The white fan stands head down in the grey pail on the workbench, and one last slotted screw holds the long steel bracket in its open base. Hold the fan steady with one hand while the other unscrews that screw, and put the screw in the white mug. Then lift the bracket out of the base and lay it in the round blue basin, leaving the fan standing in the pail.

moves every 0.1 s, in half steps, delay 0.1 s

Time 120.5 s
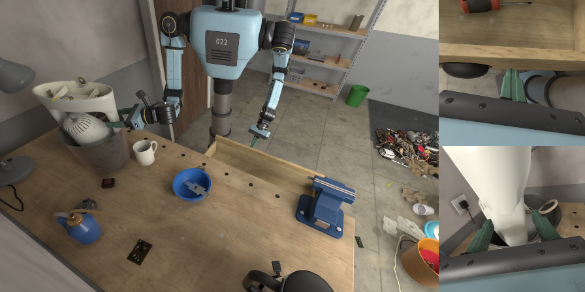C544 R403619403401514499499500600056e450636474 L559702454466582454420500560000e596612535

R500500500500500500460
R500500500500500500490
R500500500500500500490
R500500500500500500490
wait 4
R496500505500496500500 L495500491
R492500509500492500500 L490500481496500502500
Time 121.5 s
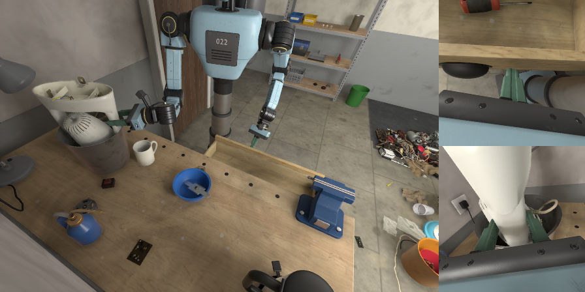C544 R403619403401514499498500600049e450636475 L559702454466582454420500560000e596612535

R487502515500486500500 L488500477495500503500e488514493
R483502520500484500500 L489500478495500503500e488514493
R479502522500480500500 L485500472492500506500e496516486
R475502526500478500500 L481500466491500508500e507516479
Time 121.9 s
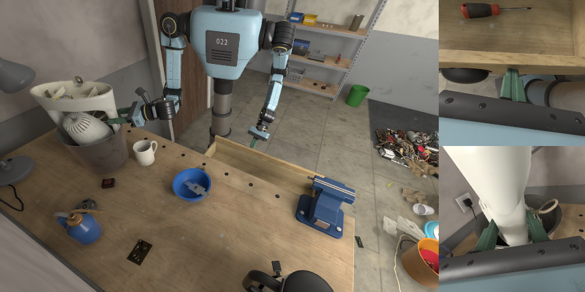C544 R400619407402514487487500599049e445638485 L557702449464580451420500560000e594615533

R472502531500474500500 L479500459488500508500
R468502536499472502500 L476500454485500511500
R464502537499470502500 L474500450484500513500
R462502539500470500500 L471500447484500513500
